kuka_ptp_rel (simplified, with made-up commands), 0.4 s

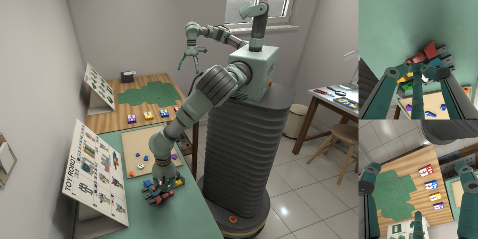R joints 102 29 -82 108 -119 124 128, 441 -102 310, 0 0 -100, 0 100 0, 142, tips 0 -82 147, 71 41 147, -71 41 147. L joints 34 115 -89 108 -90 41 43, 129 625 66, 0 0 -100, 42 91 0, 0, tips 0 4 146, 5 -4 146, -5 -4 146. Torso joints 395. Base. Camera -230 1049 748, 47 -70 -54, -83 -55 -1

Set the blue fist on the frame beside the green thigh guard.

L: PTP_REL {A1 0.03, A2 0.01, A3 0.02, A4 -0.04, A5 0.04, A6 0.06, A7 -0.08}
L: GRIP(41.9)
L: SET_thumb({thumb_x 0.0, thumb_y 3.2, thumb_z 2.6})
L: SET_index({index_x 2.9, index_y -1.4, index_z 4.1})
L: SET_middle({middle_x -2.8, middle_y -1.3, middle_z 3.4})
